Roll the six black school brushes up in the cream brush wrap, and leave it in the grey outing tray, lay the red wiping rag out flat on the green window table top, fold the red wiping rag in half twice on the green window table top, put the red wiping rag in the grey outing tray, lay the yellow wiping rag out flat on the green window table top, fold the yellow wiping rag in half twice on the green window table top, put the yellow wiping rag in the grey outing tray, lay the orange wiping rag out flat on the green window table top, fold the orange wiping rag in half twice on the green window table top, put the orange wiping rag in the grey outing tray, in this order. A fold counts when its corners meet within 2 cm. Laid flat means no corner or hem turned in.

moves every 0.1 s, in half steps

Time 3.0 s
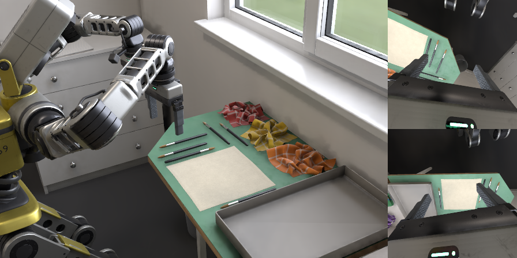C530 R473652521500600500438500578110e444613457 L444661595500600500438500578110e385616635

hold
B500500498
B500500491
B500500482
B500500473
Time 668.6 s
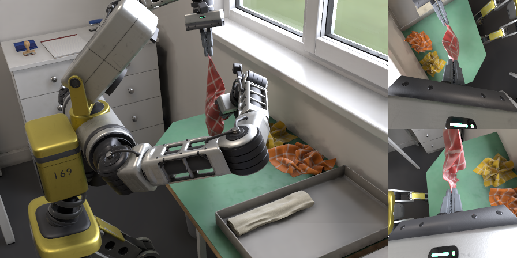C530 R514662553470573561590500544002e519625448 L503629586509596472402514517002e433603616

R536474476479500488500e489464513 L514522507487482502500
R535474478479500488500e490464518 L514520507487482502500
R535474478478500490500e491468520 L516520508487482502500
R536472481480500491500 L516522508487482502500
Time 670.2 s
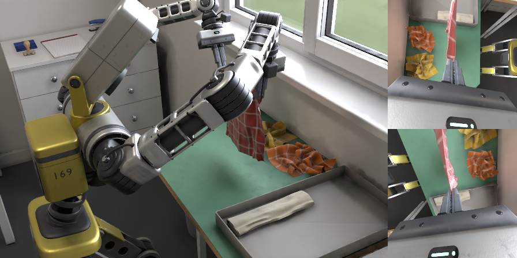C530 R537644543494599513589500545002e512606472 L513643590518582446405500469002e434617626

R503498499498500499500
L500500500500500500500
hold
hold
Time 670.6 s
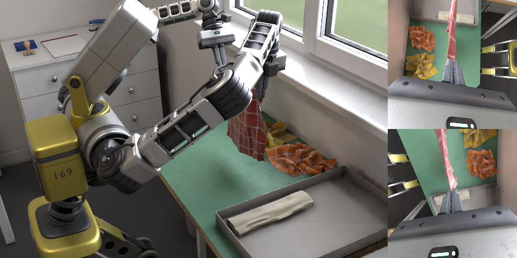C530 R537643543494599512589500545002e512606472 L514643590519582446405500468002e434617626

hold
hold
hold
hold
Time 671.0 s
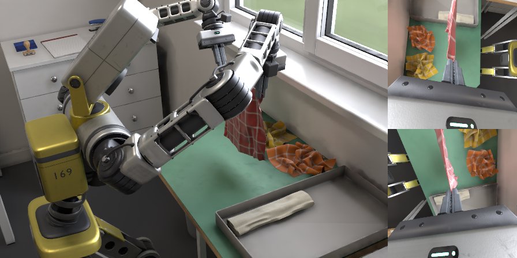C530 R537643543494599512589500545002e512606472 L514643590519582446405500468002e434617626

hold
hold
hold
hold
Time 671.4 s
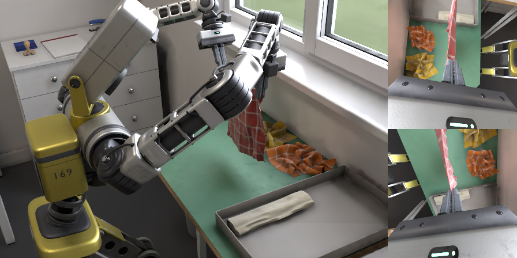C530 R537643543494599513589500545002e512606472 L514643590519582446405500468002e434617626

hold
hold
hold
hold
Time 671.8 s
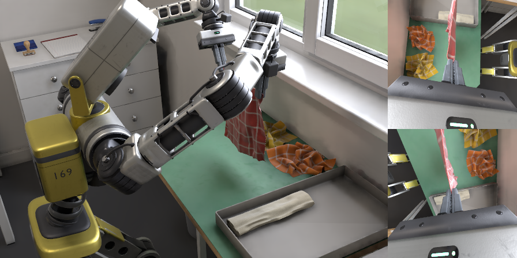C530 R537643543494599513589500545002e512606472 L514643590519582446405500468002e434617626

hold
hold
hold
hold
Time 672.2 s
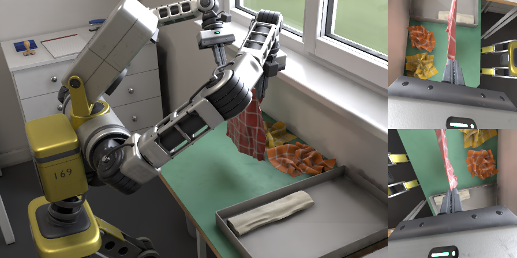C530 R537643543494599513589500545002e512606472 L514643590519582446405500468002e434617626

hold
hold
hold
hold
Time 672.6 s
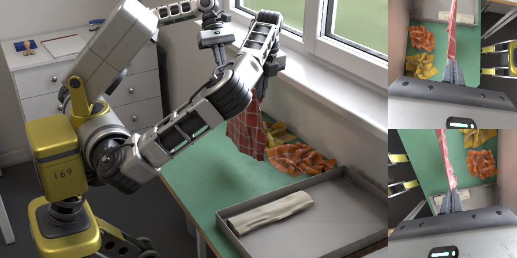C530 R537643543494599513589500545002e512606472 L514643590519582446405500468002e434617626

hold
hold
hold
hold
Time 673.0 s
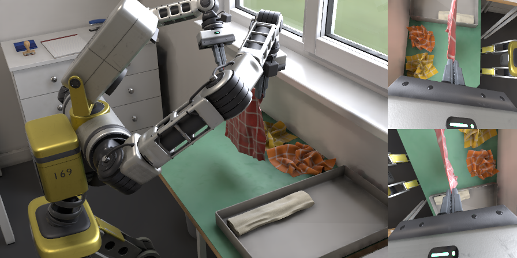C530 R537643543494599513589500545002e512606472 L514643590519582446405500468002e434617626

R509510503 L509508505492498497500
R520522509 L518518510485496495500
R531534515 L530530519480496495500e514548515
R538538517 L537536521481496494500e521552512
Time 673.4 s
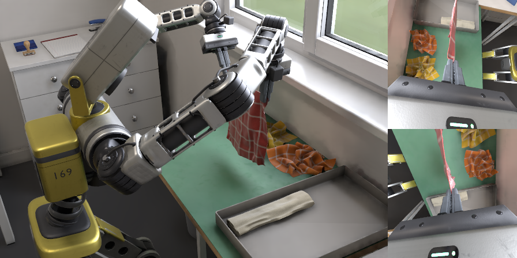C530 R542648545494599512589500545002e513609474 L518648593522575438406500466002e435622628

R543542517 L539542522483496494500e525556508
R539542515 L536540519483496494500e519552506
R526538511 L523538514483496494500e505546510
R508534501 L506534506484496492500e492548518
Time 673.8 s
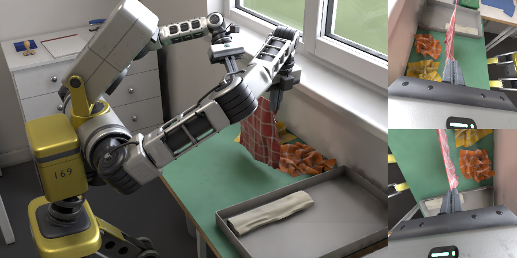C530 R549657548493599512589500545002e516614480 L524656597527565430407500463002e439633630

R474534485 L472534488489498494500e462544531
R443538470 L442538472
R422546461e497488423 L422546461
R415556458500500500500 L415556458
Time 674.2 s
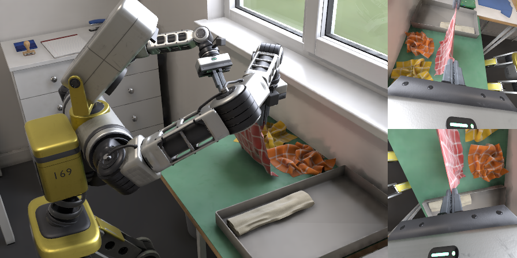C530 R537666541495599513589499545002e516613468 L512665590529563428407501463002e427641637

R415562458 L414566460
R421564460 L420564462
R431556466 L433556467
R444546472 L446546473
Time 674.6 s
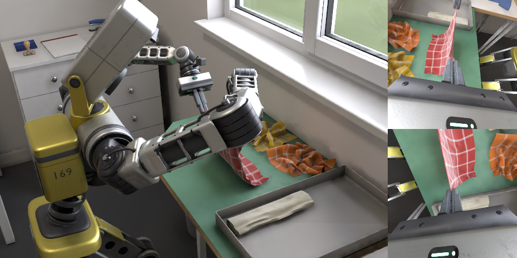C530 R521679534495599513589499545002e516614456 L496678583529563428407501463002e412647641

R453540476e496502480 L451542477
R457540479e495500484 L455540478
R458540479 L458540479e468506502
R460540480 L460542480
